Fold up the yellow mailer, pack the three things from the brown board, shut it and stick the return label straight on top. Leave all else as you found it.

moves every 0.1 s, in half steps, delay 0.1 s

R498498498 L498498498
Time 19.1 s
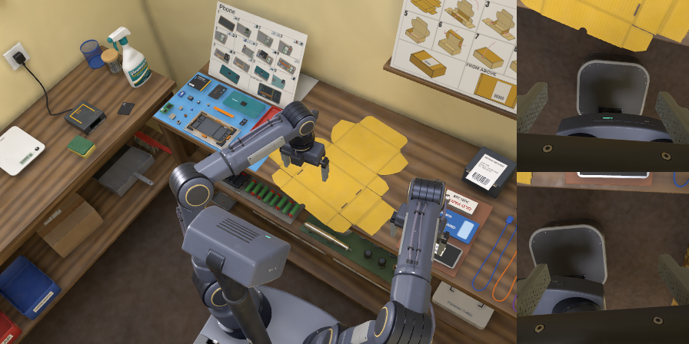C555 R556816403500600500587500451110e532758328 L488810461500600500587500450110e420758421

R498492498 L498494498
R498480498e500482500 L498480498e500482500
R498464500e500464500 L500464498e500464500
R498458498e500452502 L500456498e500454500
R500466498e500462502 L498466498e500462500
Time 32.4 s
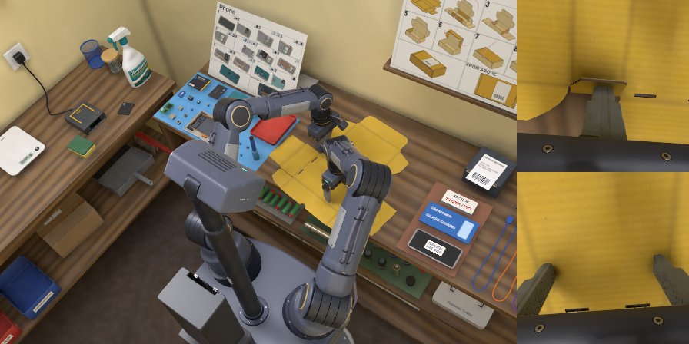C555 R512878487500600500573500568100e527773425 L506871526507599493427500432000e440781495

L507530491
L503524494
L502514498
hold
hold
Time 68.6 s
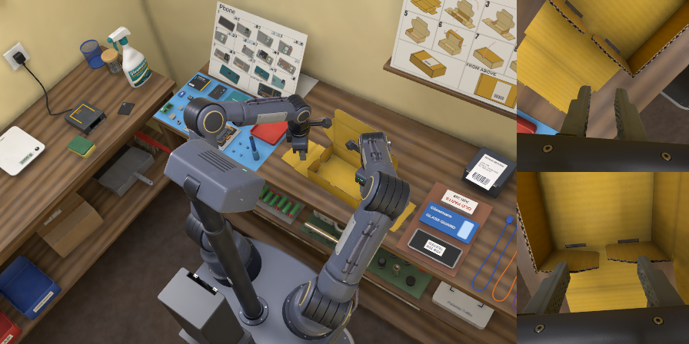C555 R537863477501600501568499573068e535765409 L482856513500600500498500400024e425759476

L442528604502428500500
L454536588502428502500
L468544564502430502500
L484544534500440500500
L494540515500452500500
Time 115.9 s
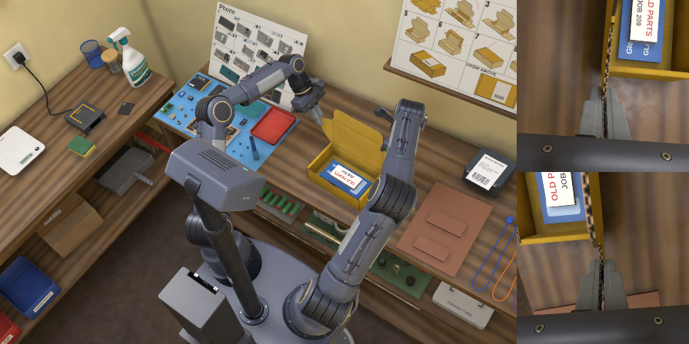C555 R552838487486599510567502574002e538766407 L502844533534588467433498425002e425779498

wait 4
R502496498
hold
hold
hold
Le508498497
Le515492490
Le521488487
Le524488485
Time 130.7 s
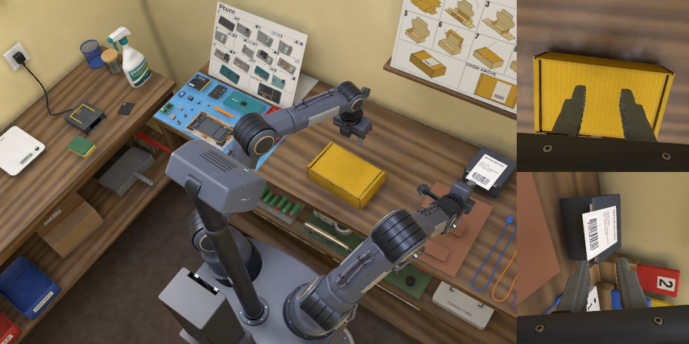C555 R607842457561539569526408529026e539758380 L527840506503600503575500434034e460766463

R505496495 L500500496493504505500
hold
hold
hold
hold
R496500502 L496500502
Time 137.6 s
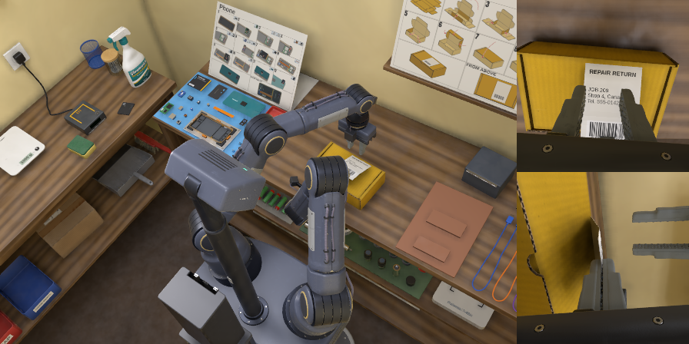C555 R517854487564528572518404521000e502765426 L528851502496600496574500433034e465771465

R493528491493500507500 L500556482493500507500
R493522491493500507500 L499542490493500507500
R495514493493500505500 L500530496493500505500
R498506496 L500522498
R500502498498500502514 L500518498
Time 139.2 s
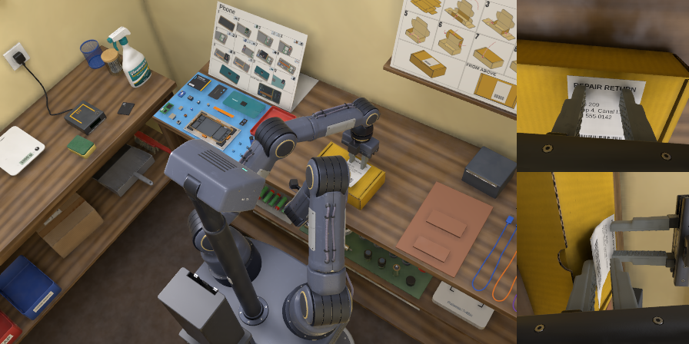C555 R516858486562535570523406527014e502765426 L528862500491599490575500433034e470778468

R472492467
R467498464
R472508465
R476528471
R483544476498500500486e482534536
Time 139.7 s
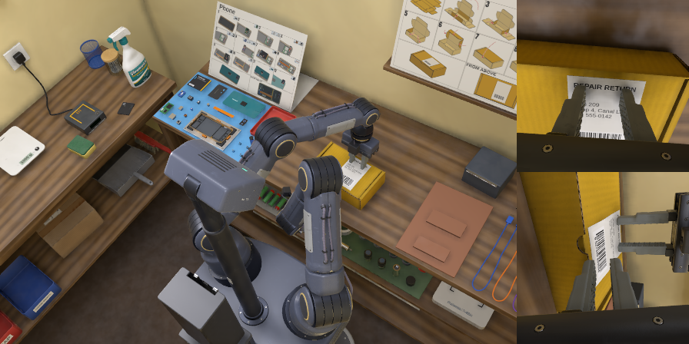C555 R509859478562535570523406527014e498764425 L528862500491599490575500433034e470778468

R495546493
R509538509498502502500
R516526516
R514514514 L498506498
R507504507 L495506493
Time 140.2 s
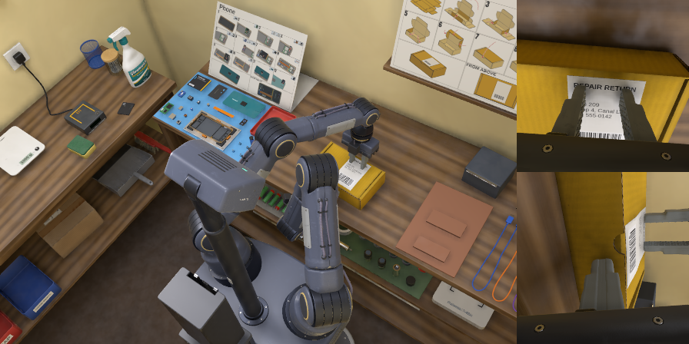C555 R510868478562537569525407527000e496772433 L528862500491599490575500433034e470778468

L488506485
L477508473
L467508462
L463508458
R502498502 L460508456
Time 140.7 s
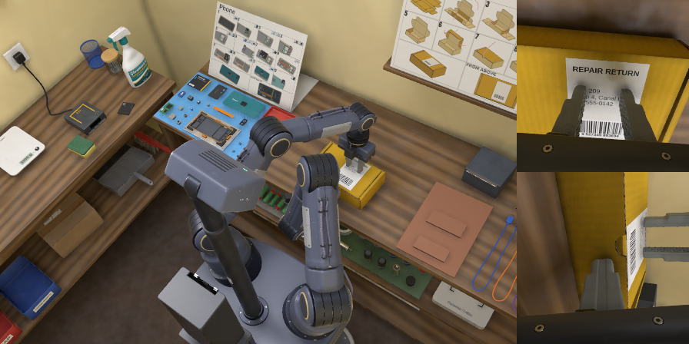C555 R510868479562537569525407528000e496772433 L523862495492599490574500433034e466772465

L460508454
L462508456
L462508456
L463508458
L467508462
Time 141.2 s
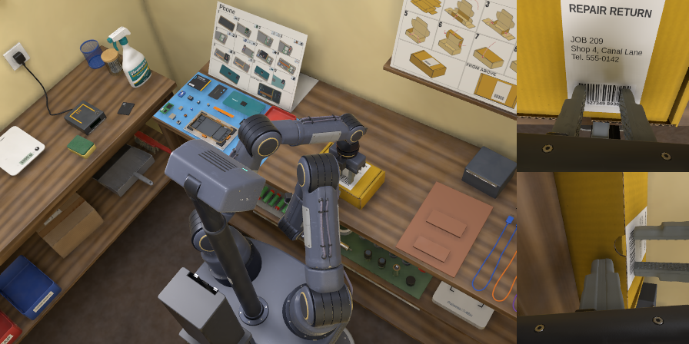C555 R510868479562537569525407528000e497772433 L516863486492599491574500433034e461766461

L472508467
L481508478
L488506487
hold
L495506495
R500498498500500500500 L495504495
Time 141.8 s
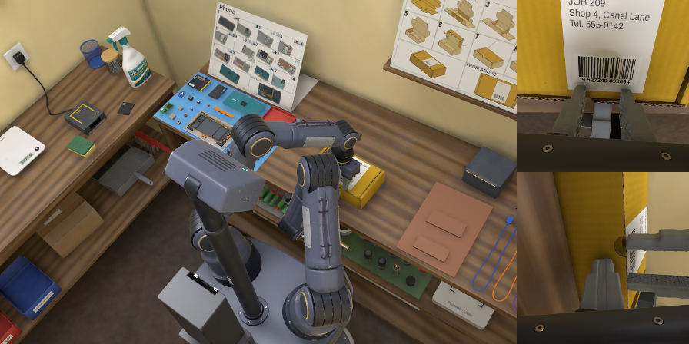C555 R510868479562537569525407528000e497772433 L512863482492599491574500433034e457762459

R495494493496500502500 L498490498500500500500
R492488483495500505500 L498472502502500498540
R488476467493500507500 L504448516505500495540
R493464457493500507500 L508432529505498495540
R508450449493500507500 L512420549505498495540
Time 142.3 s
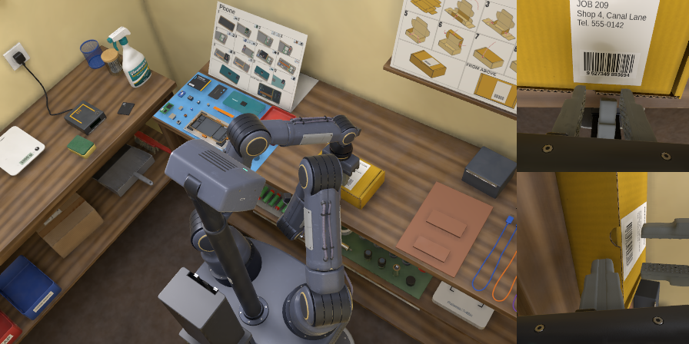C555 R509865475560542568528409532000e498768429 L512856483493599492575500433035e454760458

R525438445491500507540 L514414567505500495540
R536434445491500507540 L513418571506500497540
R540434449493500507540 L513422571506500497539
R535444457493500507540 L511434559505500495500
R528454464493500507540 L510446549
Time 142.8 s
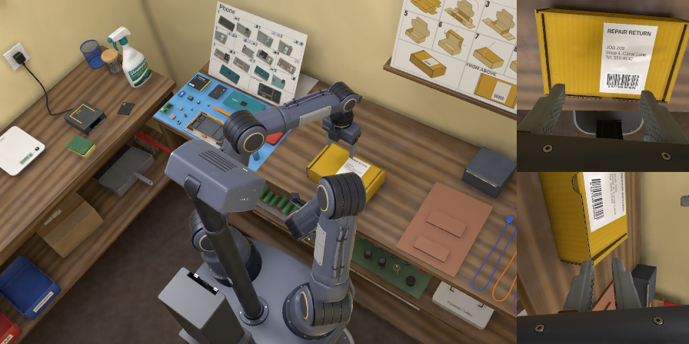C555 R517849461557551564534414538032e511751397 L516834501498600497575500434089e452760462

R521466473491502507540 L506462534503500496500
R514476482493502507540 L503476522505500495500
R507486491495500505540 L499484512
R502494496498500500535
hold
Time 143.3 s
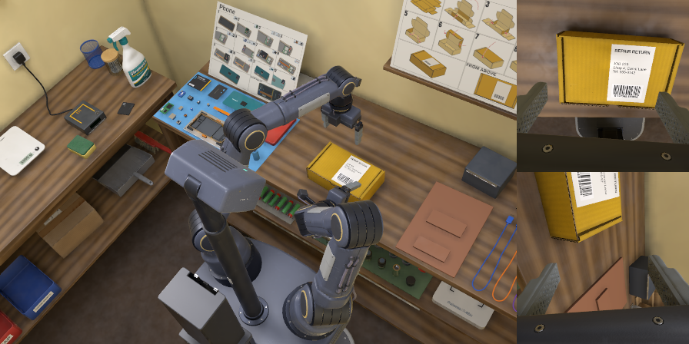C555 R520843457554557561538418543104e515748382 L517828507500600500575500434110e452761463

hold
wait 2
R498500500 L500500496
R496500500
L500498498
L500498498
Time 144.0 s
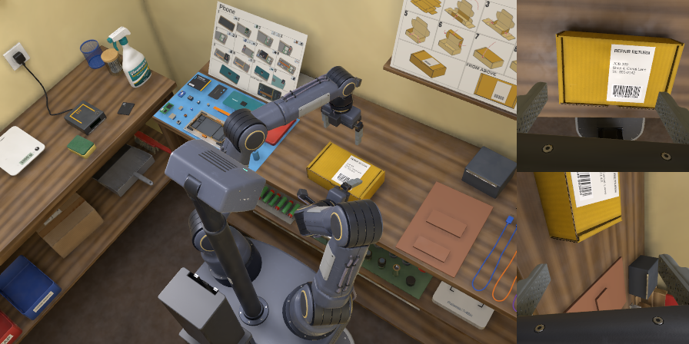C555 R520843457555557561538418543110e515748383 L517829507500600500575500434110e452761463

hold
hold
hold
hold
hold
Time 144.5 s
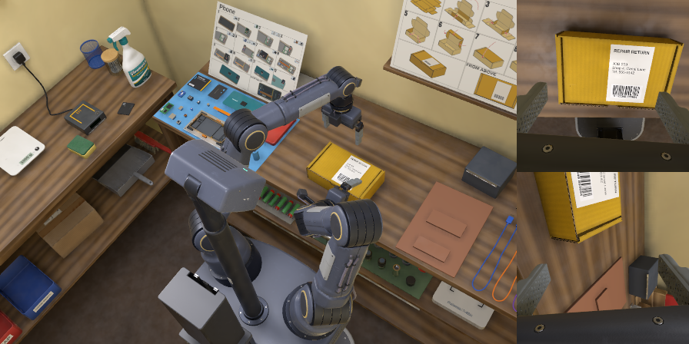C555 R520843457555557561538418543110e515748383 L517829506500600500575500434110e452761463

hold
hold
hold
hold
hold
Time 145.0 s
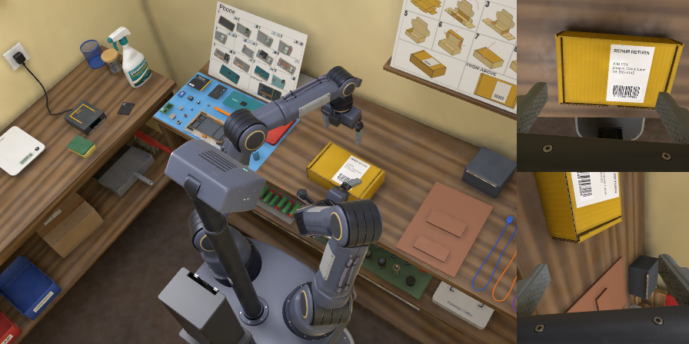C555 R520843457555557561538418543110e515748383 L517829506500600500575500434110e452761463

done
